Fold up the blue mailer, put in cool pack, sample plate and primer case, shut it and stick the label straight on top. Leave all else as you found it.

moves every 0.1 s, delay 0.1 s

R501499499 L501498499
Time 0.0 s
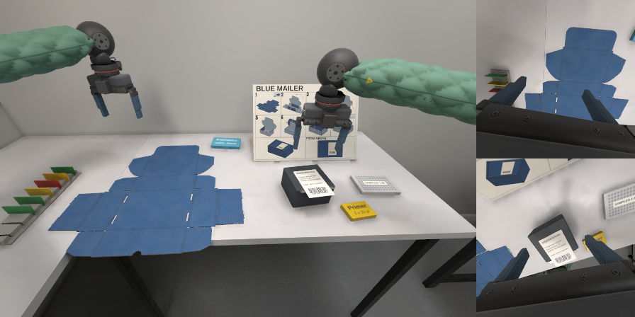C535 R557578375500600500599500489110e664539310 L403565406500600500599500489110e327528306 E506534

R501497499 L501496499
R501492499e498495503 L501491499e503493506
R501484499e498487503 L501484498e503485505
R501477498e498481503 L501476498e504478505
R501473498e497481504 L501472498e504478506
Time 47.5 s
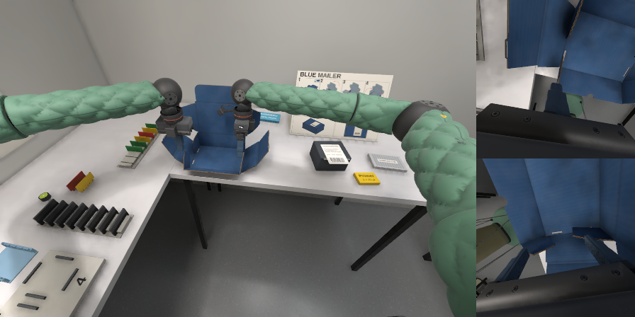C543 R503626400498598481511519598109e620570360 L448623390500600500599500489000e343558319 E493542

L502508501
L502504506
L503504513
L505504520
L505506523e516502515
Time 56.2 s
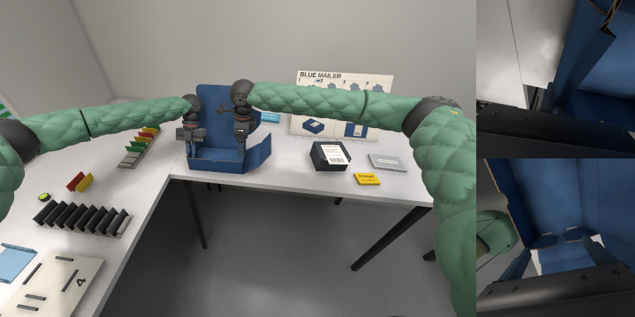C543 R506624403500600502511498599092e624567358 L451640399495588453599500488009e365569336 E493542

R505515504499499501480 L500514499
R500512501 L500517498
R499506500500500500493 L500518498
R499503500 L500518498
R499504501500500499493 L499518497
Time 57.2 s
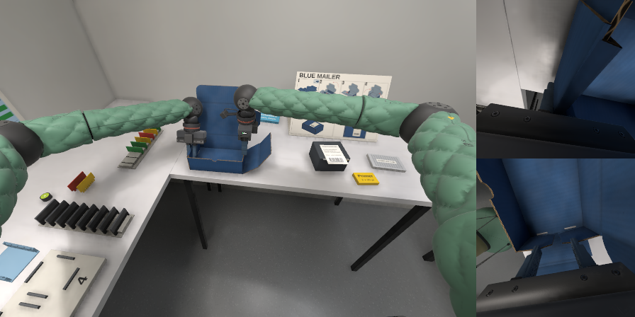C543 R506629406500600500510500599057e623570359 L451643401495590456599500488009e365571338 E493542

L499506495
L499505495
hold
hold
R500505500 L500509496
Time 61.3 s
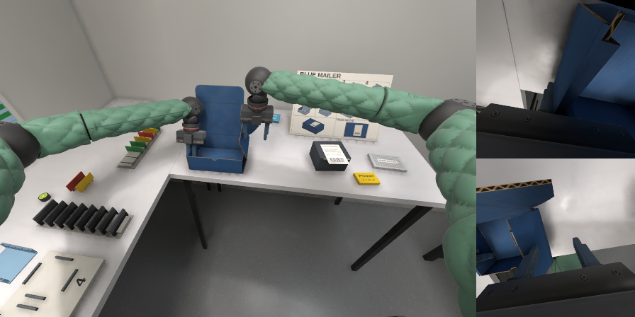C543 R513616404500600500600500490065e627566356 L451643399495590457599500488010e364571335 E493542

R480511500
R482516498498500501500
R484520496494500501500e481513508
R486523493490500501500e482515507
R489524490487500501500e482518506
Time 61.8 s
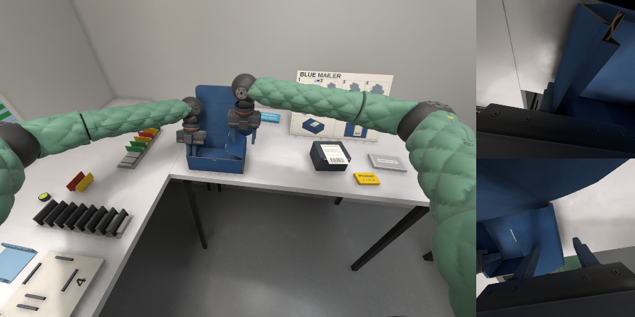C543 R504622404500600496599500490065e621570359 L451643399495590457599500488010e364571335 E493542

R491523487486500502500e484522504
R494522485485499502500e488520502
R498519483485499502476e490519501
R503516482486500501500
R508513481487500501460
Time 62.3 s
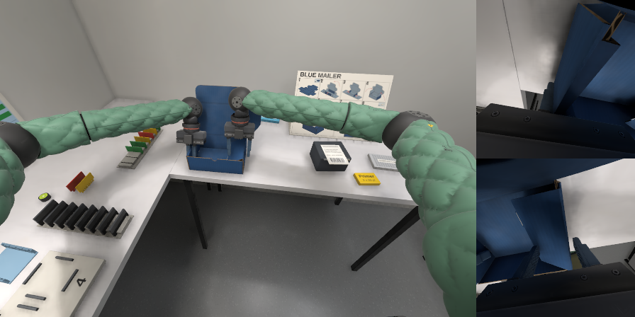C543 R500635397497595470600500490066e616580359 L451643399495590457599500488010e364571335 E493542

R512511482488500501462
R513511484489500501490
R509508489493500500483
hold
hold
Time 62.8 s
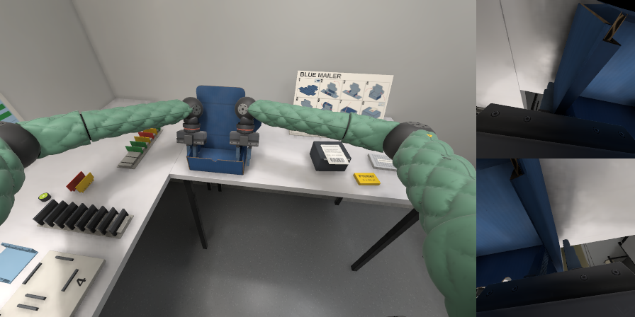C543 R505640391495589454599501490028e619585357 L451644399495590458599500487010e365571335 E493542

hold
hold
R501499498
R501504498500499499496
R501509498
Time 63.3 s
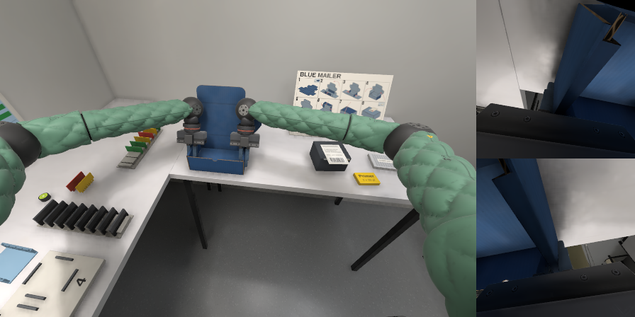C543 R505640390494589454599501489010e619585357 L451643399494590457599500487010e365571335 E493542

R501513499499498499504
R501516499
R501518499500499500500
R501518499
R501517498
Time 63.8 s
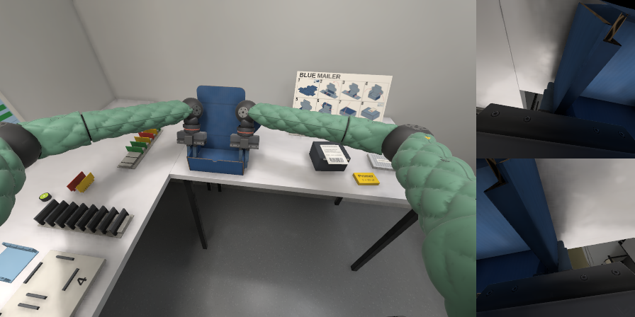C543 R505643392495589455599501490010e619586358 L451644400495591458599500487010e365571336 E493542

hold
R501509497
R501504497
R501503497
hold
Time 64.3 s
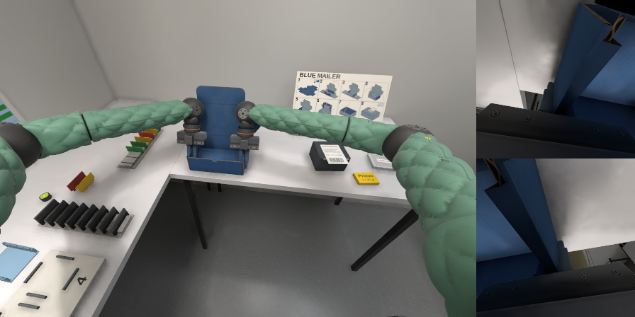C543 R505643392495590457599501490009e619586357 L451644400495591458599500487010e365571336 E493542

hold
R501500496496499500527 L498499498495499501527
R501495496498499499500 L498493497
R500481495503500499500 L498480494501499500500e497492499
R498466495511502499500 L499466491509499499500e486482493
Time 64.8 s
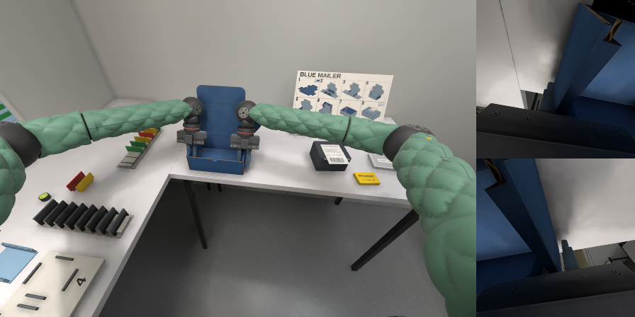C543 R505643391495590456599500490034e619586356 L451643399494590457599500487020e365571335 E493542

R498457497517502498500 L500458492516499498500
R499458499520501497500e505473503 L501458496519499497500
R500463503520501497500e503475503 L501463502519500497500
R503466506519499498540e506476501 L498466507520502496504
R521471509512493499540 L484475515516511493500
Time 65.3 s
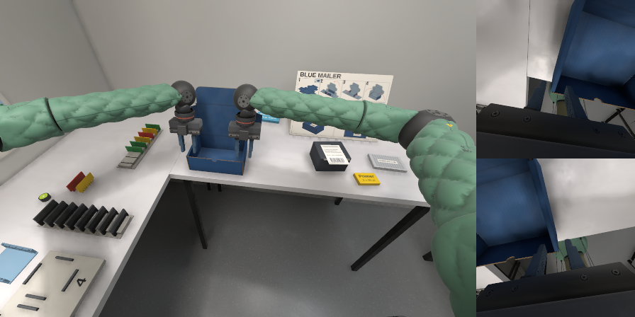C543 R505625390498599483599500487036e624573357 L451625397498598482599500488037e354560328 E493542

R540472512506487500540 L469478524512522489500
R551473512501484500540 L460481528509528487500
R552473511500483500521 L459481528509530486500
R550473511501484500500e529486480 L460482527509529486500e483507482
R550473514501483500500 L459481527510530486500
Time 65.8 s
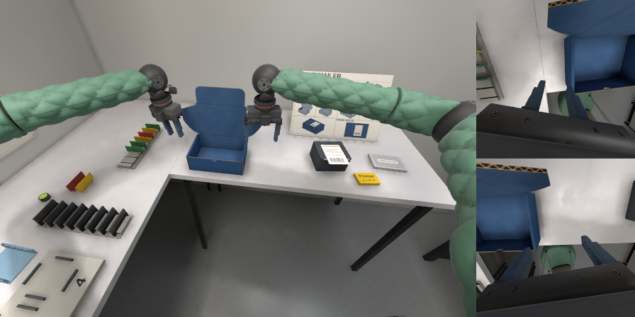C543 R526609397500600494599501512097e642563346 L435613410518598502584486448041e339560314 E493542

R547477521501481500500 L464481526510529487500
R542483530501480500500 L470483525510529487500
R532494542501479500500 L481485524510530487500
R518504550501480500500e486501512 L494487521510530487500
R506512554501481500500e476503520 L511490517509530487500
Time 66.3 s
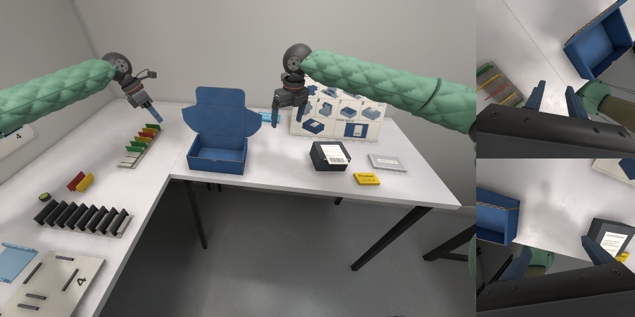C543 R546602413501600496589501545097e648559342 L420604424542591503542483411041e337565312 E493542

R499515555501482500500e467506526 L525492515510529487500
R496517555501483500500e465509526 L540494512510529486500
R495517555501483500500e461508527 L546494509509528487500e536517531
R495517553502484500500e459508527 L532497504506518492500
R494516555502484501500e456506527 L514496501
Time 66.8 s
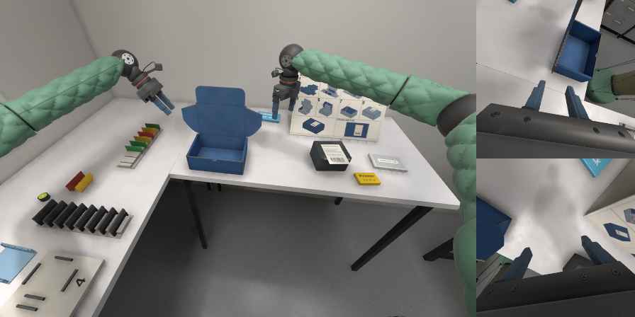C543 R546610441501600497571502570097e633561352 L436601430560579489490494401041e349572322 E493542

R494517554502484501500
R493516555502483500500
R494517554502483500500
R494518555502483500500
R495518556502483500500e428505527
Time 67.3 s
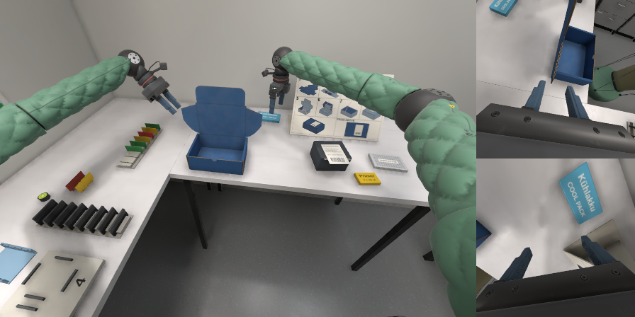C543 R545619469500600498548502588097e611564364 L437601431561578489488496401041e349572322 E493542

R494519553502484500500
R495527543502487500500
R496535529502490500500
R498526515
R499510504
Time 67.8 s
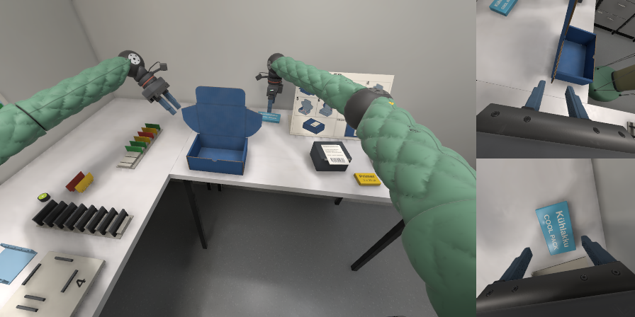C543 R543633491500600499526501597097e585568371 L437601430561578489488496401041e349572322 E493542

hold
R500499497
hold
R500499498
L500500499
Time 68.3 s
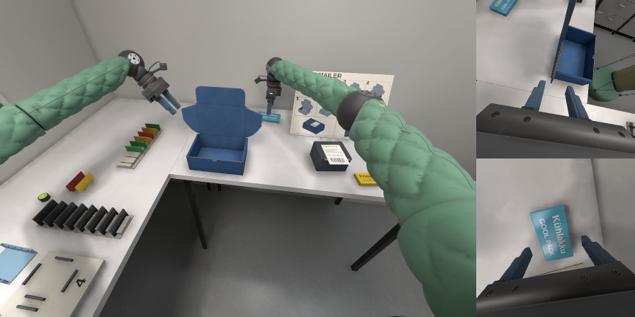C543 R543634492500600500526500597097e585568371 L437601430561578489488496401041e349572322 E493542

L500499499
hold
hold
hold
R500512498
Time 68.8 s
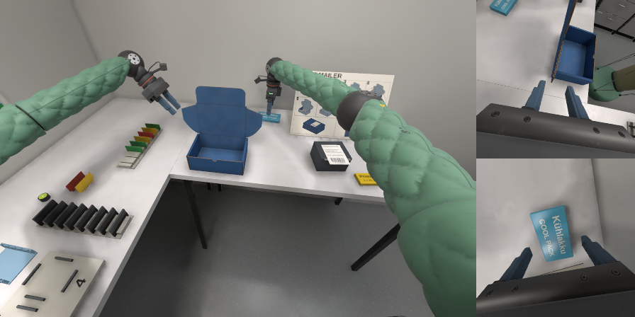C543 R543634492500600500526500597097e585568371 L437601430561578489488496401041e349572322 E493542

R500524498
R500527497
R500517497
R500512497
R501508497
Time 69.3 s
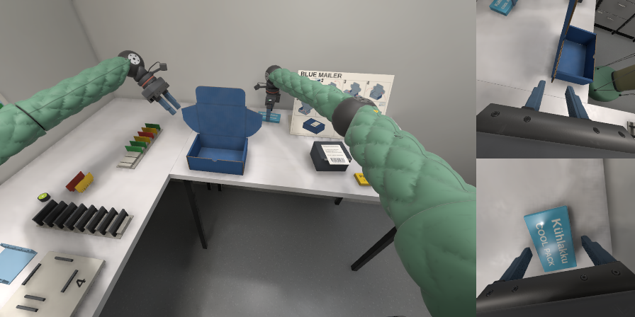C543 R542644491500600500526500597097e583574370 L437602430561578489488496401041e349572321 E493542

R500504497
hold
hold
R501498498500500500475
hold
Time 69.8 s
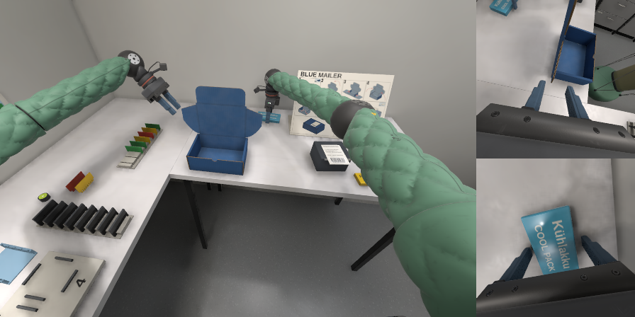C543 R542647491500600500526500597097e583575370 L437601430561578489488496401041e349572322 E493542

hold
hold
hold
hold
R501476492500500500496
R501457485
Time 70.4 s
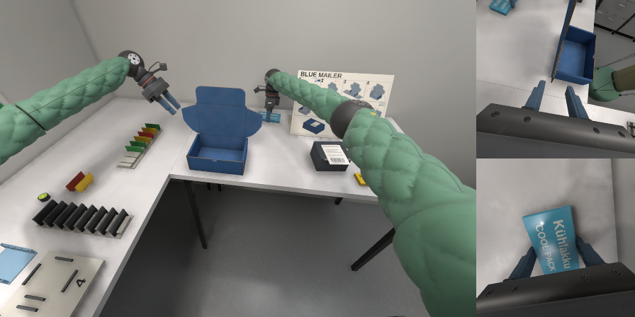C543 R542646491500600500526500597075e585574370 L437601430561578489488496401041e349572322 E493542

R502452471
R502462457500499500500
R503472448
R503478447499499501500e542499485
R502481445499498501500e539498485 L500500500
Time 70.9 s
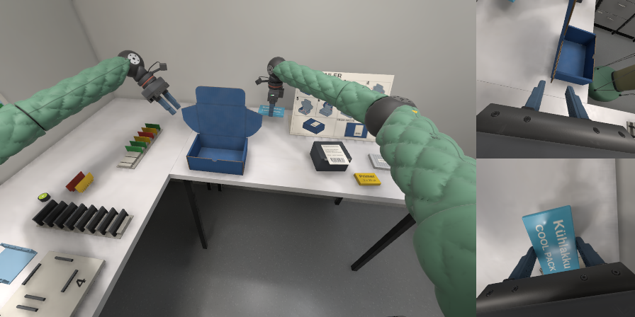C543 R543629476501600501525499597075e607570364 L437601430561579489488496401041e349572322 E493542

R502481445
R501478445
R502480445499499500500
R502480444e526498484
R502480444499498500500e526496483
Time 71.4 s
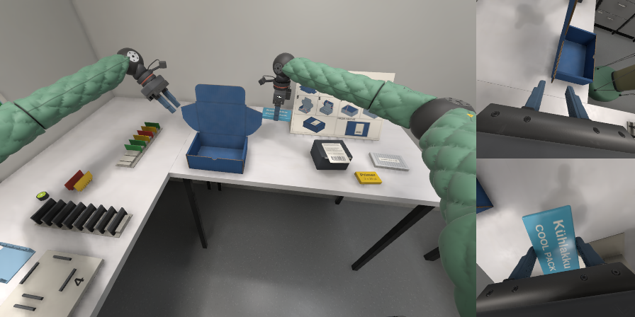C543 R544618449500600501523499597075e630566354 L437599431561579489488496401041e349571322 E493542

R502479444e524494484
R502480444
R501480445499499501500
R501480444
R502481444499499500500
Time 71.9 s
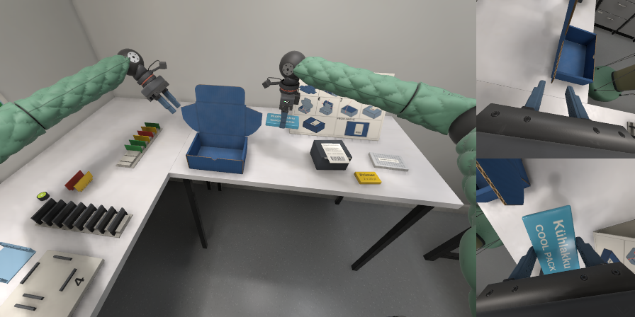C543 R545608418500600501520499598075e648563341 L437600431561579489488496401041e349571322 E493542

R501480444500498500500e517494485
R495482446e512495489
R487484448499498500500e506496495
R471494463e486501513
R456502480499498500500e470506527
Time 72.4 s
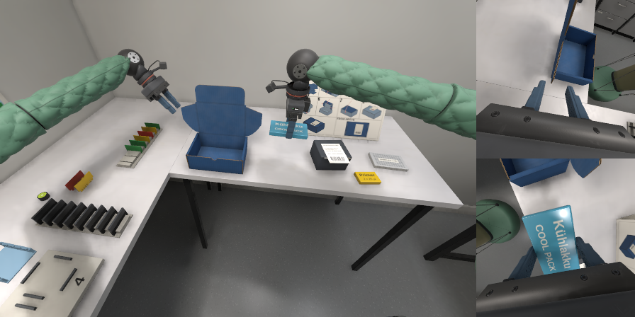C543 R544601394500600501518499598075e655560335 L437600431561579489488496401041e349572323 E493542

R447511498e460510535
R445513508500498500500
R447516512
R447515513
R449515513501499500500
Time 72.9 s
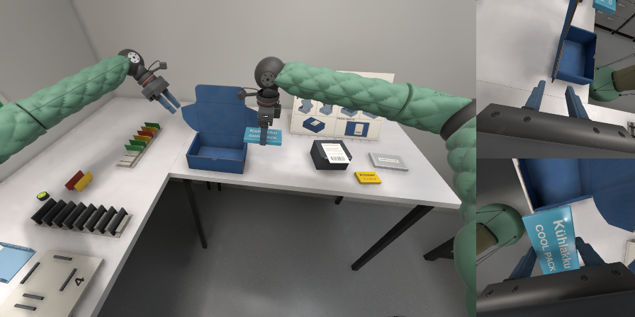C543 R519606393500600500515500599075e637563350 L437600431561579489488496401041e349571323 E493542

R448515513e449511528
R448515513501498501500e450509525
R448515514
R449515514
R453514513500499500500
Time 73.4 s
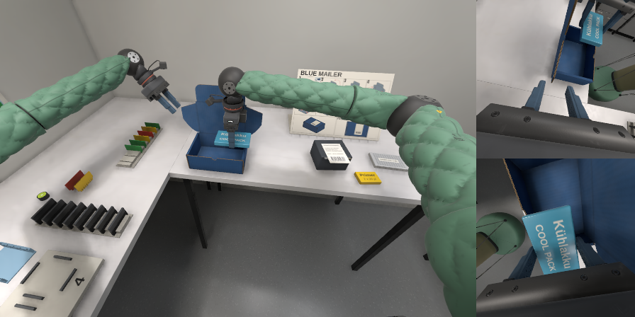C543 R492615400500600500513500599075e613568363 L437600431561578489488496401041e349571322 E493542

R471508508
R489502502
hold
hold
hold
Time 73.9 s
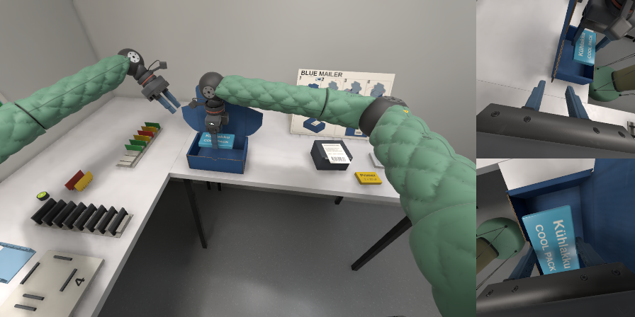C543 R480620403500600500512500599075e601570367 L437600431561578489488496401041e350571322 E493542

hold
hold
R502498499
hold
hold
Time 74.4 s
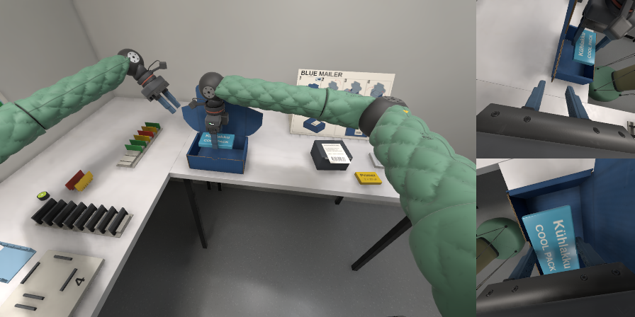C543 R480620404500600500512500599075e601570367 L437600431561578489488496401041e350571322 E493542

hold
hold
R500516505500502500500
R500534509500503500500e494518499
R501545507e494523498
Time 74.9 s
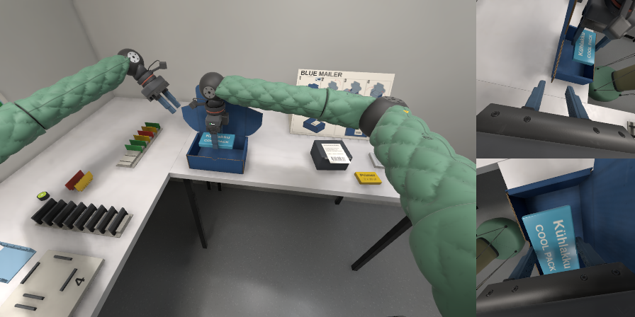C543 R480624405500600500514500599075e600574367 L437600431561578489488496401041e349571323 E493542

R502540503e494521498
R502531500
R501520499
R500514498
R501511499501500501515
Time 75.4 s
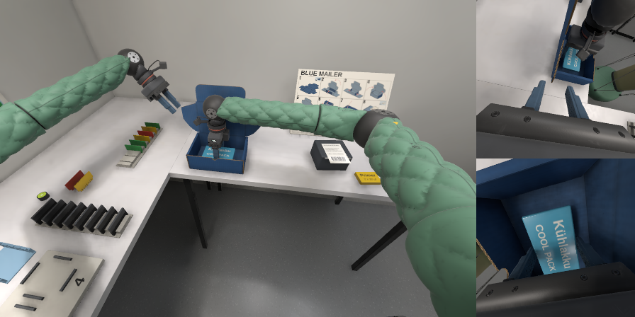C543 R480641406500600500515500599075e599580365 L437600431561578489488496401041e349571322 E493542

R501505499
R501501499500500500500
R501498499
hold
hold
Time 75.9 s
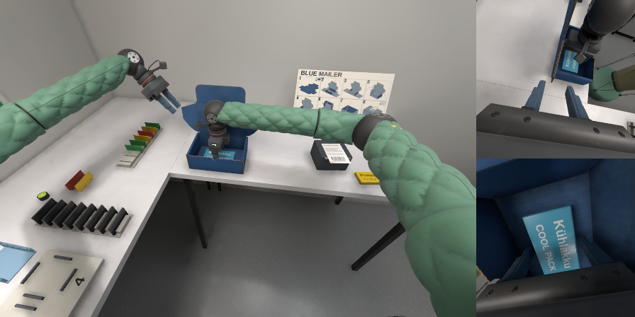C543 R480644406500600500515500599090e599582365 L437600431561578489488496401041e349571322 E493542

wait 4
R501498499
hold
hold
R501478499
R501457499
R501445499e498477505
R503449496500500500518e500477504
